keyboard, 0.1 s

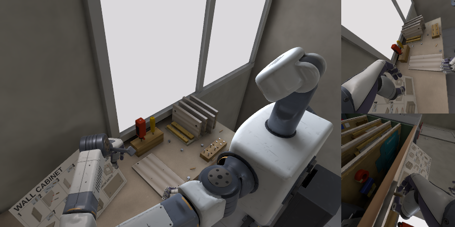R 22 1003 624, -50 44 75, -83 0 -55, 5, tips 18 33 107, 18 61 108, 6 43 73, -10 41 65, -22 39 59. L -176 712 566, 0 100 0, -12 0 -99, 26, tips 15 -26 125, 24 -67 125, 6 -67 125, -10 -40 66, -21 -39 60. Base. Camera 1031, 2 64 77, 100 -4 0

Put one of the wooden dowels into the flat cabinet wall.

R> r4 k2 l1 x1 ring 0 -1 1 L> x1
